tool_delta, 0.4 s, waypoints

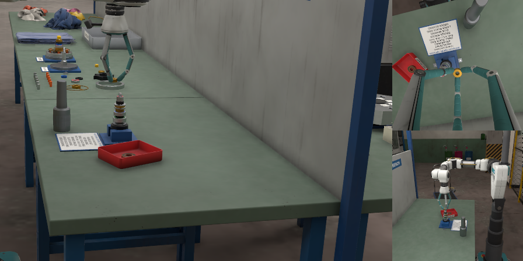R -242 416 2065, 0 100 1, 42 -1 91, 19, tips 0 -17 198, 14 7 199, -13 7 198. Base. Camera 610, 1 27 96, 100 -5 0

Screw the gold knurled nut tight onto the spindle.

R453464514501500476485t500507498i489495496m510495497 B500500500
